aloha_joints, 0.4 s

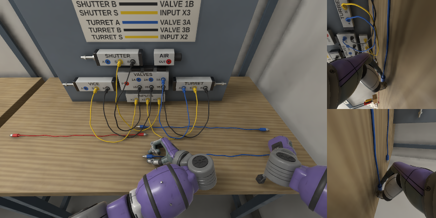R joints 36 63 -46 106 -15 -77 39, 441 -474 11, 0 -83 -56, 100 0 1, 9, tips 14 30 124, 15 64 125, 6 43 74, -10 40 66. L joints 49 -2 -65 85 -43 -113 26, 435 48 11, 1 83 -56, -100 1 -1, 9, tips 15 -29 124, 15 -65 125, 6 -43 74, -10 -40 66. Torso joints 440. Base. Head 0 45. Camera 164 0 526, 71 0 -70, 0 -100 0
[0.857, -0.033, -1.140, 1.479, -0.754, -1.978, 0.462, 0.10, 0.015, -0.029, 0.124, 0.015, -0.065, 0.125, 0.006, -0.043, 0.074, -0.010, -0.040, 0.066, 0.623, 1.097, -0.803, 1.853, -0.254, -1.338, 0.688, 0.09, 0.014, 0.030, 0.124, 0.015, 0.064, 0.125, 0.006, 0.043, 0.074, -0.010, 0.040, 0.066, 0.440, 0.000, 0.000, 0.000, 0.000, 0.780]

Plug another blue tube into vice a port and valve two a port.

[0.856, -0.034, -1.138, 1.476, -0.753, -1.975, 0.464, 0.00, 0.016, -0.042, 0.121, 0.017, -0.052, 0.122, 0.006, -0.043, 0.071, -0.010, -0.040, 0.063, 0.625, 1.095, -0.803, 1.849, -0.253, -1.334, 0.688, 0.06, 0.015, 0.033, 0.124, 0.016, 0.061, 0.125, 0.006, 0.044, 0.074, -0.010, 0.040, 0.065, 0.440, 0.000, 0.000, 0.000, 0.000, 0.780]
